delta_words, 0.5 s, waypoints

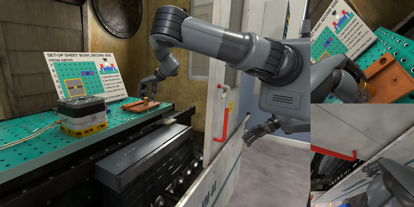R 497 376 827, -57 8 -82, -65 56 50, 96, tips 17 -13 122, 29 106 123, 6 107 125, -18 107 121. L -50 207 925, -22 98 -2, 85 18 -50, 17, tips 17 -28 124, 25 -62 124, 6 -61 124, -13 -40 66. Base. Camera 1216, 0 25 97, 100 1 0

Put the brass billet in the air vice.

R right 0 tipaway 0t500500500i500500500m500500500r500500500 L right 1 up 30 tipaway 0 close 15t501487497i499507498m500504498r500500494 B500500500
